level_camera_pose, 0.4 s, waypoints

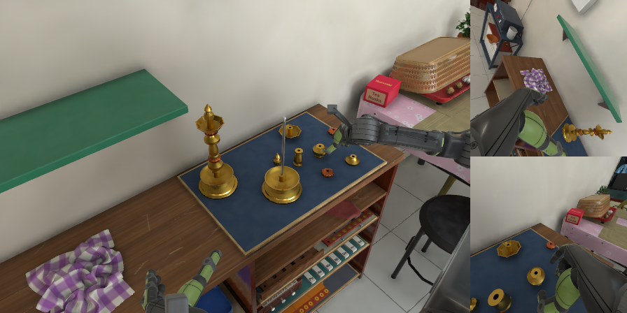R 257 763 900, -45 86 25, 50 2 87, 38, tips 15 10 114, 15 83 115, 6 44 74, -10 40 66, -21 39 60. L -115 509 313, 6 24 97, 91 -41 4, 96, tips 15 12 123, 21 -106 124, 4 -106 125, -13 -107 122, -28 -104 102. Base. Camera 841, -4 66 75, 100 6 0
R564691475455586525550502587038t500500500i500500500m500500500r500500500l500500500 L471627328506524597591459504096t500500500i500500500m500500500r500500500l500500500 B500500500

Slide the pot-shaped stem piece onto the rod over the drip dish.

R565691477456586527552501585039t499500500i500501500r500500499l501500499
